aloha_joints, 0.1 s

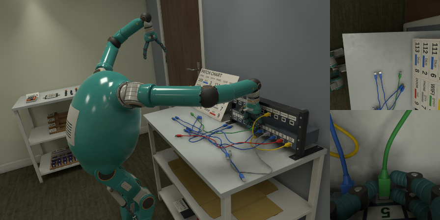R joints 80 77 -59 64 93 -80 -75, 584 -487 857, 9 5 -99, 16 99 6, 12, tips 0 -16 145, 12 14 147, -12 13 147. L joints 146 71 -80 92 -64 110 40, 457 206 1234, 17 5 -98, 95 -27 15, 126, tips 0 75 145, 12 -74 147, -12 -74 147. Torso joints 424. Base. Camera -368 -1172 1413, 49 80 -35, 82 -56 -11
[2.556, 1.245, -1.399, 1.599, -1.114, 1.928, 0.698, 1.00, 0.000, 0.075, 0.145, 0.012, -0.074, 0.147, -0.012, -0.074, 0.147, 1.393, 1.339, -1.028, 1.111, 1.622, -1.394, -1.315, 0.09, 0.000, -0.016, 0.145, 0.012, 0.014, 0.147, -0.012, 0.013, 0.147, 0.424, 0.000, 0.000, 0.000]

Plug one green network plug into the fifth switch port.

[2.556, 1.245, -1.399, 1.599, -1.114, 1.928, 0.698, 1.00, 0.000, 0.075, 0.145, 0.012, -0.074, 0.147, -0.012, -0.074, 0.147, 1.383, 1.352, -1.025, 1.137, 1.626, -1.390, -1.303, 0.08, 0.000, -0.014, 0.145, 0.012, 0.013, 0.146, -0.012, 0.012, 0.146, 0.424, 0.000, 0.000, 0.000]
